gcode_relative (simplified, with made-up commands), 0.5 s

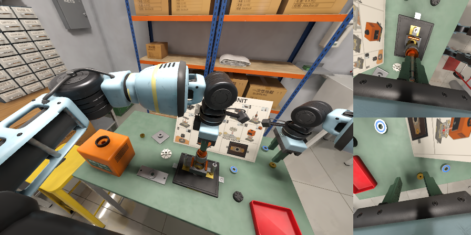R 542 -323 917, 0 0 -100, 99 -11 0, 50. L 453 -26 1009, 0 1 -100, -99 10 0, 11. Base. Head 12 40. Camera 187 17 1344, 75 15 -64, 20 -98 0

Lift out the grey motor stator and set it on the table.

T1 G91 G1 X-30.7 Y101.0 Z47.1 A-0.3 B-0.2 C0.3 S60.5
T2 G91 G1 X8.8 Y12.1 Z59.0 A0.0 B0.0 C0.0 S0.0
